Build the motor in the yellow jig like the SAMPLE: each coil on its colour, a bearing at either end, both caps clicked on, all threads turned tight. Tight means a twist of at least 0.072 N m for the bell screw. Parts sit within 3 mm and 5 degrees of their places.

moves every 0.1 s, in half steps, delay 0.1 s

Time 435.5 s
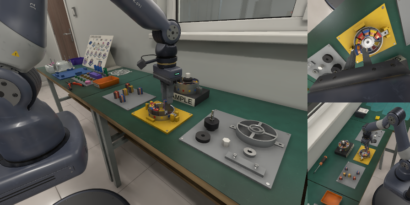C527 R509568381499600500451499587023e457448356

R500532500
R500530500
R500520500
R499512497
R499506497
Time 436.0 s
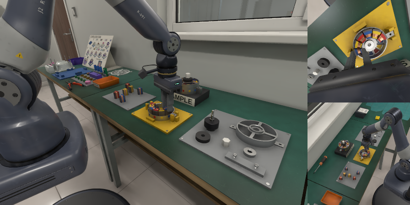C527 R509575381499600500451500587023e460451358

hold
hold
R500500500500500500510
R500500500500500500507
hold
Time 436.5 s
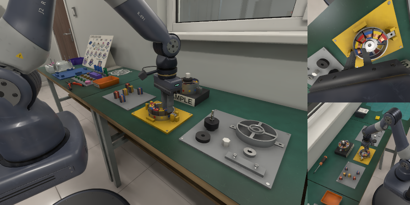C527 R509576381499600500451499587028e461451358

hold
R499490497
R498472499
R487458506500508500500
R472452520500520500500
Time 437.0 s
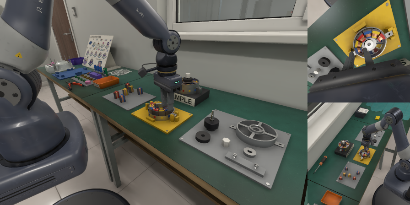C527 R509572381499600500451499587030e459450357

R449462538500536500500
R424484557500556500500
R407498572500570500500
R395500581500578500500
R390504584502580501500
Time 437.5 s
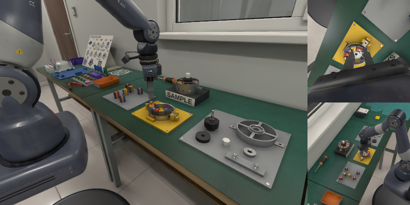C527 R488566398500600499503501600030e445445361

R390512584502580501500
R394518579502578501500
R402522573502572501500
R424522557502558501500
R451518539502538501500
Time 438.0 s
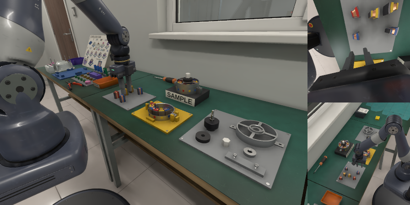C527 R463570417500600499561500579030e437445370

R474510521501520503500
R489504507501508503500
hold
hold
hold
R501498498
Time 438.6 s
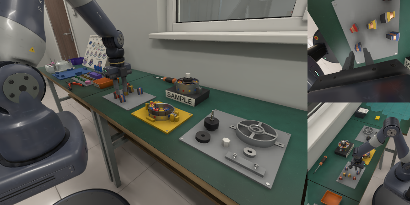C527 R458572421499600500572501570030e435447374

hold
R503498499
hold
R501498498
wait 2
R499510497
R499520497
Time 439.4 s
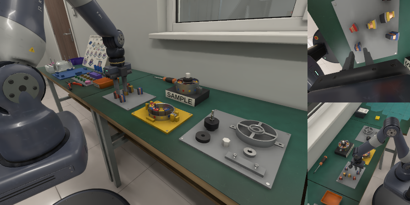C527 R459572421499600500572501570030e435447374

R501522498
R501516498
R501510498
R500504500
hold
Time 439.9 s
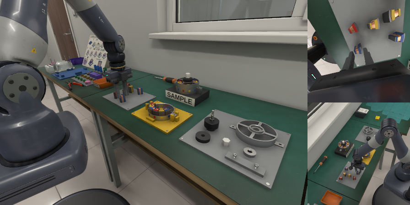C527 R459577421499600500572501570030e437449377

hold
R501498498500500500470
hold
hold
R499500497
hold
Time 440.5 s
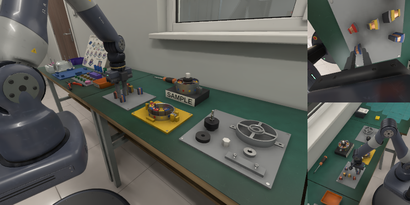C527 R459577421499600500572501570023e437449377

hold
R501490498
R501478496500498500500
R508462494501494498500
R518452489500484500500
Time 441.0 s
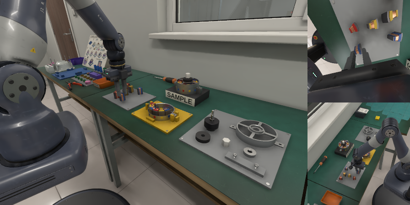C527 R459574421499600500571501571023e436448376

R540446475500464500500
R563448464500444500500
R581456453500428500500
R588470449498420499500
R594486447498414499500
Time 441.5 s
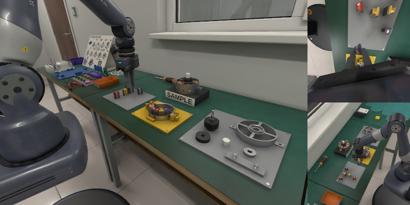C527 R474561412499600500531500595023e437443365

R593502449500416500500
R588516449500418500500
R578520454501428498500
R557518466499446497500
R534514480498466499500
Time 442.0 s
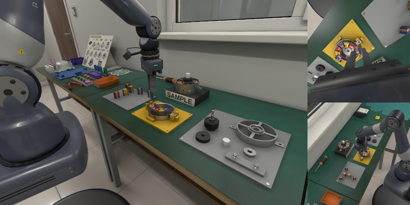C527 R497564399499600501460499592023e448446361

R514508490500484500500
hold
R500498500
hold
R500500500
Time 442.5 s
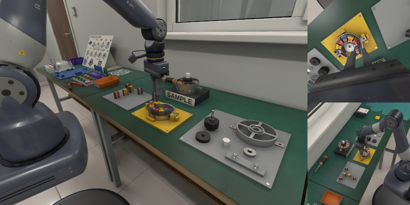C527 R500565398499600500450499587023e451447362

R499506497
R498514499
R500524500
R500530500
R499532497
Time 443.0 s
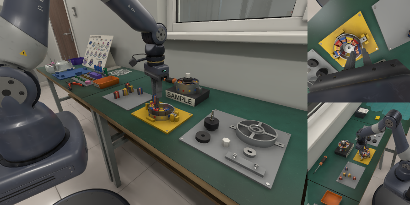C527 R500569398499600500451499587023e453448363

R499528497
R499522497
R501514498
hold
R500500500
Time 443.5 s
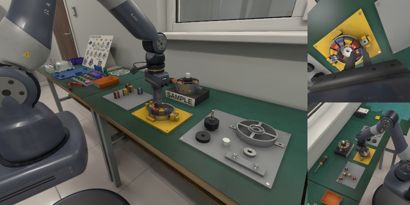C527 R500576398499600500451499587023e456451366

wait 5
R498500499
hold
hold
hold
R500500500500500500510
R500500500500500500507
hold
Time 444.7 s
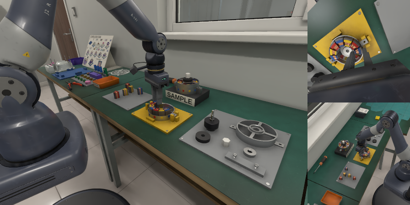C527 R500576398499600500451499587030e456451366

R499500497
R499494497
R499482497
R494470504500506500500
R484462516500514500500
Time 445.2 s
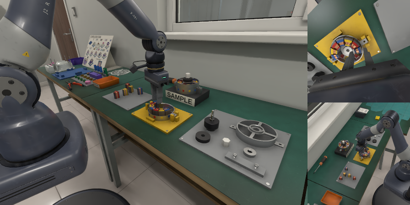C527 R499573398499600500452499588030e455450365

R465462535500530500500
R444470555500552500500
R425484574500568500500
R415500586500576500500
R408510592500582500500
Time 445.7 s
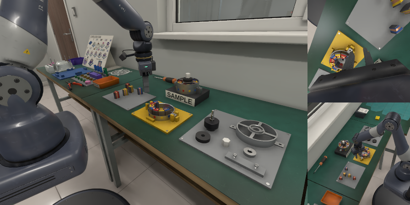C527 R486567412499600500492500600030e447448367

R411516591502584501500
R414518587502580501500
R418518582502574501500
R434516567502560501500
R459512541502540501500
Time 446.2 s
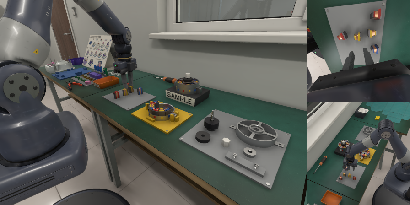C527 R463571436500600499560501580030e438452381

R478506522502522501500
R491502508502510501500
hold
hold
hold
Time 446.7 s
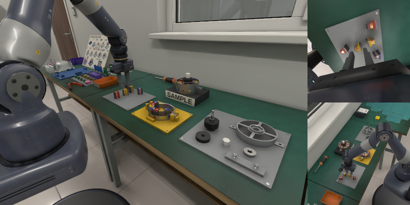C527 R459572441500600500571500570030e436454385

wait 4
R501508496
R501518496
R501520498
R501516498
R499510497
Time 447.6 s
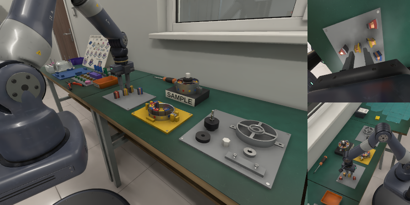C527 R459576440499600500571500570030e437455387

R499506497
R501502498500500500500
hold
hold
R500498500500500500470
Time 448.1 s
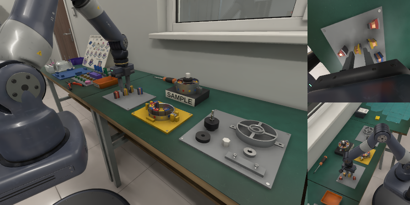C527 R459577440499600500571501570030e437456388

hold
R499498497
hold
hold
R501498498
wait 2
R501488498
